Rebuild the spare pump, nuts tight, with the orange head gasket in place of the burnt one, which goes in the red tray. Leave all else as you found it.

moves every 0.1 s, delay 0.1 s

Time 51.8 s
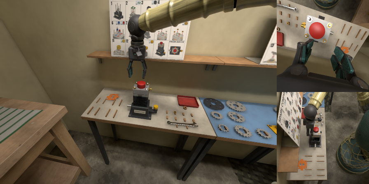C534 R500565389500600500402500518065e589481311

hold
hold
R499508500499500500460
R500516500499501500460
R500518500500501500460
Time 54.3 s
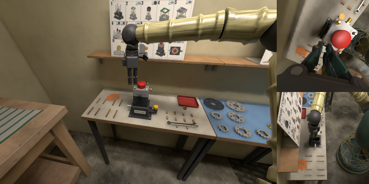C534 R493573382499600500509500400012e601505329

R502500508500540499500e490484492
R501499508500549499500e489481490
R503499508500551500500e489480488
R506499508500551500500e489479486
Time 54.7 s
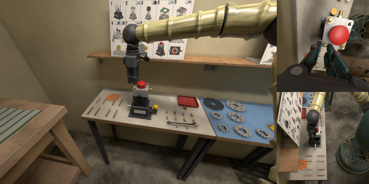C534 R494573386500600500452500412019e597498325

R506499506500551500500e489479485
R507500505500551500500e489479484
R508500503500551500500e489478483
R509499501500550500500e488478481
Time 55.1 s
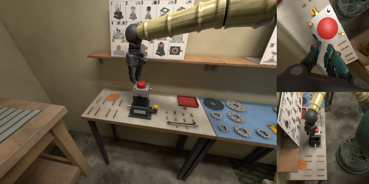C534 R497573388500600500404500470019e592488319

R508499500500547500500e488479481
R505500499500529500500e492487488
R501500500500507500481
R497500501500480500500
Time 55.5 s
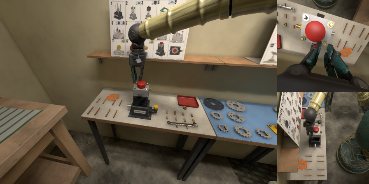C534 R500573388500600500403500524019e589483314

R493500501500459500500e511518517
R491500499500450500500e514523520
R492500497500449500500e514524519
R493500495500449501500e513523517
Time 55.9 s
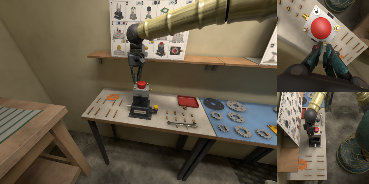C534 R496573388501600500406500466012e593491321

R494500494500448501500e513522515
R496500492500449500500e513522514
R497500492500449500500e513522514
R499500491500448500500e514522513
